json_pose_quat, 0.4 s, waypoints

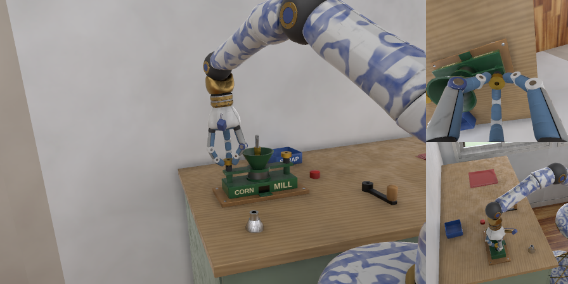R 621 176 111, 0 -4 -100, 72 69 -3, 23, tips 0 -20 146, 16 11 146, -17 8 146. Base. Camera -213 364 369, 96 -17 -23, -19 -98 -8
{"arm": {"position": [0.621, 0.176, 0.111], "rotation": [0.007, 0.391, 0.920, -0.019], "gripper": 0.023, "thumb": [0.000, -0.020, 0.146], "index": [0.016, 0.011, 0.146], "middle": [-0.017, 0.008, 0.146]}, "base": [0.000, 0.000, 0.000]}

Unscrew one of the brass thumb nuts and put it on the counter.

{"arm": {"position": [0.620, 0.176, 0.113], "rotation": [-0.003, -0.066, 0.998, -0.022], "gripper": 0.008, "thumb": [0.000, -0.009, 0.141], "index": [0.001, 0.000, 0.138], "middle": [-0.001, 0.002, 0.138]}}
